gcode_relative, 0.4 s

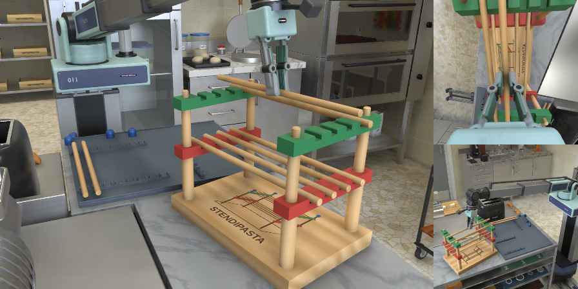R 1082 217 279, 20 5 -98, 24 -97 0, 11. Base. Camera 1680 -160 437, -86 37 -36, 40 92 0

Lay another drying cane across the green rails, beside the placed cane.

G91 G1 X-0.4 Y-0.9 Z-16.1 A0.0 B0.0 C0.0 S0.0
